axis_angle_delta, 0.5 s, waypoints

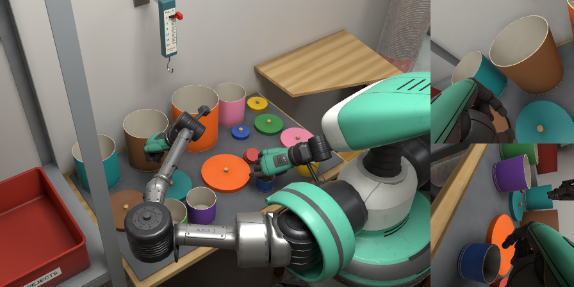R 385 -49 67, 55 -20 -81, 33 94 0, 45, tips 15 5 124, 15 88 126, 6 43 74, -10 40 66, -21 39 59. L 539 217 144, 0 -1 -100, -93 -37 0, 11, tips 15 -28 124, 15 -65 126, 6 -43 74, -10 -40 66, -22 -39 59. Base. Camera -295 696 1111, 57 -46 -68, -61 -79 3

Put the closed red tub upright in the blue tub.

right position: 2.7 -1.0 1.8; rotation: 0.32 0.95 -0.03 17.8; gripper: 4.5; thumb: -0.1 0.0 0.0; index: 0.0 0.1 0.0; middle: 0.0 0.0 0.0; ring: 0.0 0.0 0.0; little: 0.0 0.0 0.0
left position: 0.0 0.0 0.0; gripper: 1.1; thumb: 0.0 0.0 0.0; index: 0.0 0.0 0.0; middle: 0.0 0.0 -0.1; ring: 0.0 0.0 0.0; little: 0.0 0.0 0.0
base: 0.0 0.0 0.0
